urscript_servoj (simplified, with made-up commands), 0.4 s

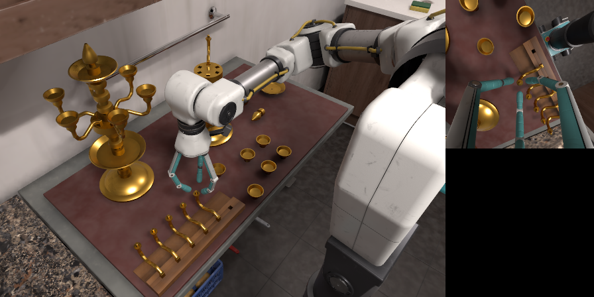R joints 64 26 -90 122 65 -93 -29, 408 18 110, -1 0 -100, -56 83 0, 31, tips 0 -22 199, 19 11 199, -19 11 200. Torso joints 534. Base. Camera -21 363 791, 50 -51 -70, -71 -70 1
servoj([1.1252, 0.4539, -1.5648, 2.1307, 1.1350, -1.6270, -0.5065])
rq_move(210)
set_thumb([0.000, -0.022, 0.199])
set_index([0.019, 0.011, 0.199])
set_middle([-0.019, 0.011, 0.200])
set_torso([0.534])
set_base([0.000, 0.000, 0.0000])

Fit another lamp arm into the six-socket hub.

servoj([1.1200, 0.4484, -1.5674, 2.1279, 1.1239, -1.6193, -0.5062])
set_index([0.018, 0.011, 0.199])
set_base([0.000, 0.000, 0.0003])
